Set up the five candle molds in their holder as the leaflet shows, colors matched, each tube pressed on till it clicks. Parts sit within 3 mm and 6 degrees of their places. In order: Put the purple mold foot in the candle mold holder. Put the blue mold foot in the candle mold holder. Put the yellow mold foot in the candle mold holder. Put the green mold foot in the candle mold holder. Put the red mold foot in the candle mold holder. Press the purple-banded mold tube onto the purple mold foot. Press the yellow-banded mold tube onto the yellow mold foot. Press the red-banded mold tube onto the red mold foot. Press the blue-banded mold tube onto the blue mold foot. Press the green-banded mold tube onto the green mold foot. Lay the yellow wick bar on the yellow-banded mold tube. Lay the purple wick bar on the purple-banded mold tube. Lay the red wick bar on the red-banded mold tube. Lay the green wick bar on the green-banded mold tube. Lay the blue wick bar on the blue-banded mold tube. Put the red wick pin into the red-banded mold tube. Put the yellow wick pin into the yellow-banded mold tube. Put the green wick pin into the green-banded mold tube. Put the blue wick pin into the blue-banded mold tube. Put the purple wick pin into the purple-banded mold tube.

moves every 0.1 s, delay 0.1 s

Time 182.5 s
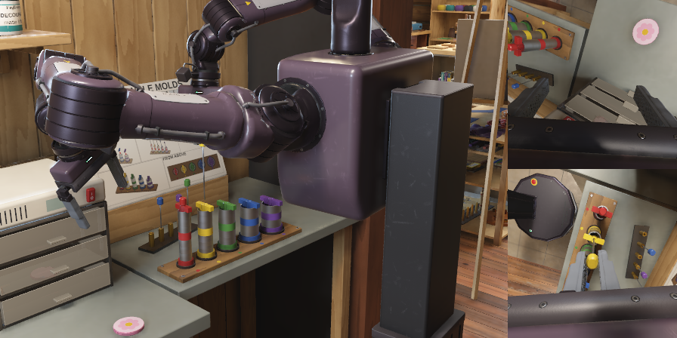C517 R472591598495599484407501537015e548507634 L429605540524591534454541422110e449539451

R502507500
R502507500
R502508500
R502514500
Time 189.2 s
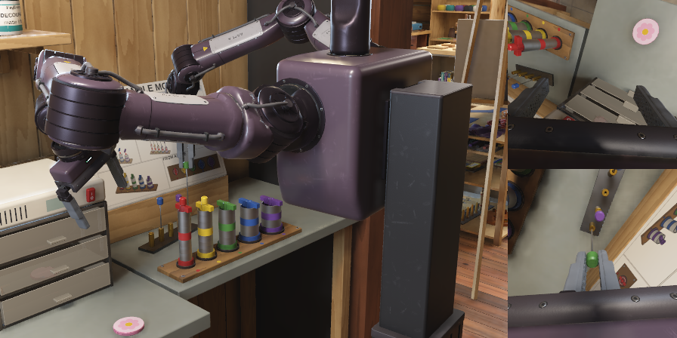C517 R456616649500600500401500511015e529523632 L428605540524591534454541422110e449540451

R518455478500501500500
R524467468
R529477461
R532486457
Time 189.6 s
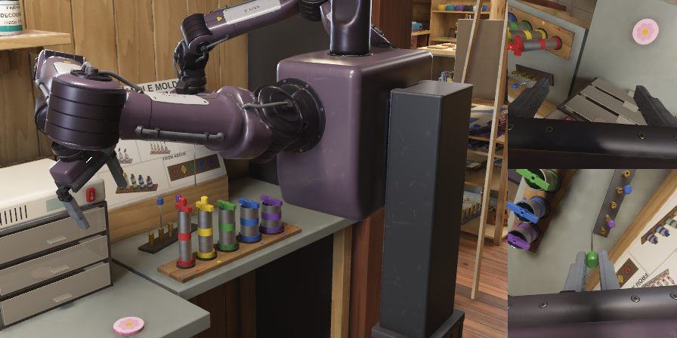C517 R464599638499600501401499511015e539510631 L428605540524591534454541422110e449540451

R533493456
R533498456
R531500459
R524504467
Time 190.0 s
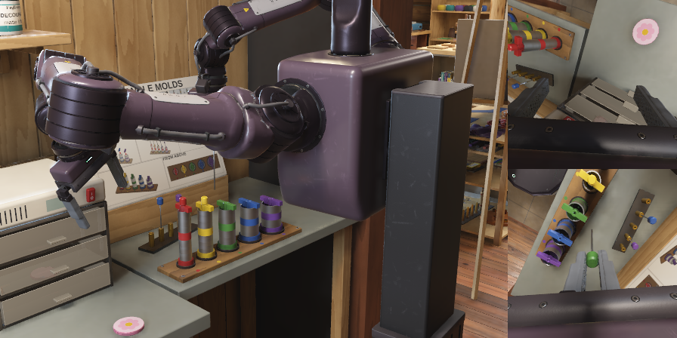C517 R478596619499600501401499512015e550505633 L429605540524591534454541422110e449540451

R517507477
R510505488
hold
hold
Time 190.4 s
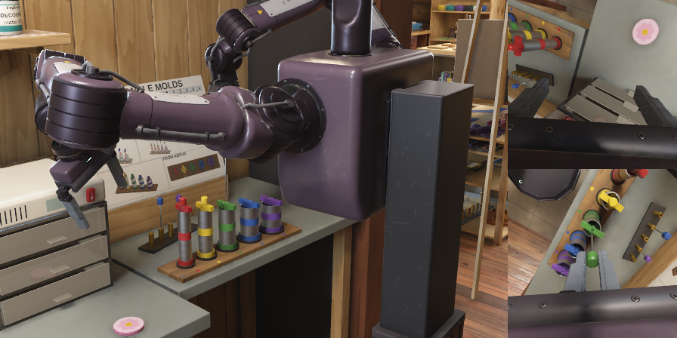C517 R484598611500600501401500512015e553505635 L428605540524591534454541422110e449540451

hold
R502503500501500500500
R502506501502500500500
R501507501502500500500
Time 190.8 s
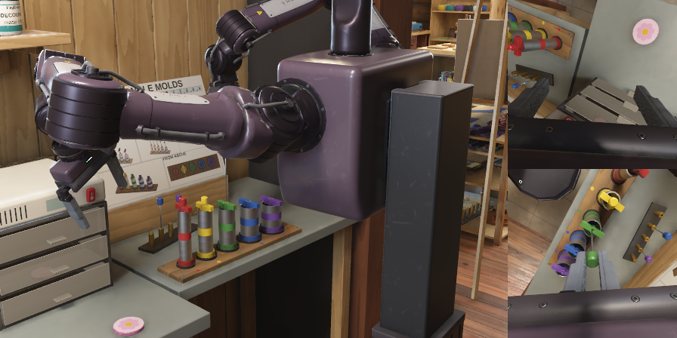C517 R484599611500600501401500512015e553505635 L429605540524591534454541422110e449540451

R501506501
R501507501
R502508501
R502512500
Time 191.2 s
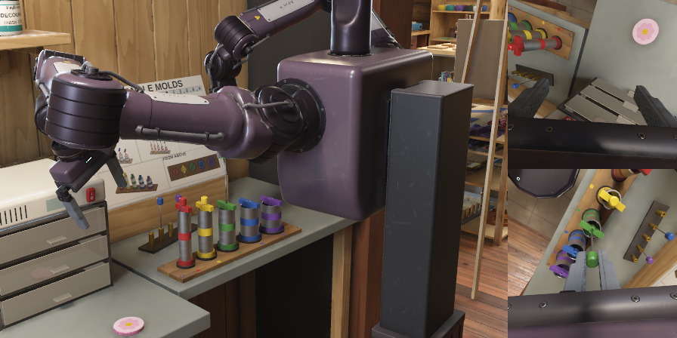C517 R484602611500600503401500512015e551506635 L428605540524591534454541422110e449540451

R502518499
R502523500
R502526500
R502527500
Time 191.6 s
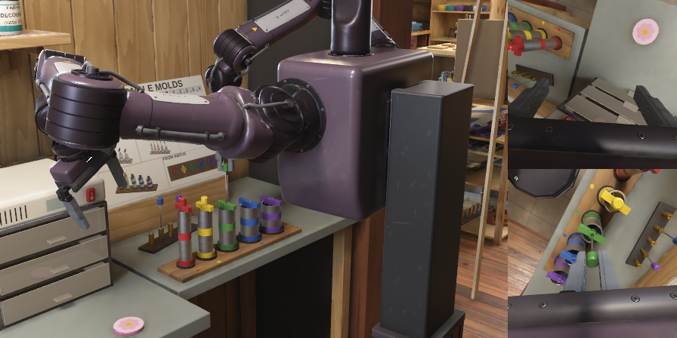C517 R484611611500600503401500512015e548510637 L428605540524591534454541422110e449540451

R502527500
R502523500
R501518500
R501513500
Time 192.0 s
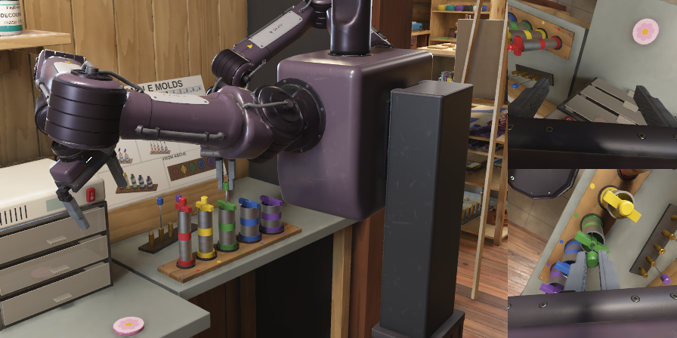C517 R484622611500600503401500512015e544515639 L428605540524591534454541422110e449540451

R502510500
R502509500
R502508500
R501508500
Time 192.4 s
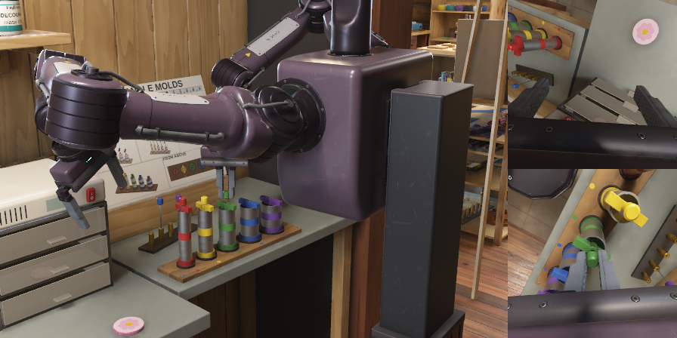C517 R484627611500600503401500512015e542518639 L428605540524591534454541422110e449540451

R501508500
Re496501498
hold
R502500500
